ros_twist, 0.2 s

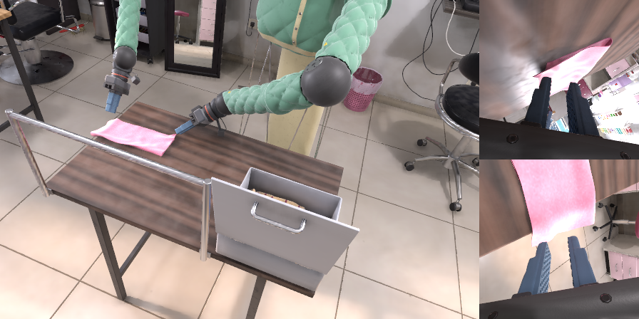R 692 -423 804, 64 23 -73, 70 20 68, 22. L 603 -137 805, 62 -54 -57, 76 22 61, 20. Camera 1330 587 1653, -62 -38 -69, -60 80 10

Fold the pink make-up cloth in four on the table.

right_twist: {linear: {x: -0.027, y: -0.010, z: 0.029}, angular: {x: 0.01, y: 0.03, z: 0.02}}
right_gripper: {position: 0.022}
left_twist: {linear: {x: -0.029, y: 0.024, z: 0.038}, angular: {x: 0.02, y: 0.03, z: 0.02}}
left_gripper: {position: 0.020}
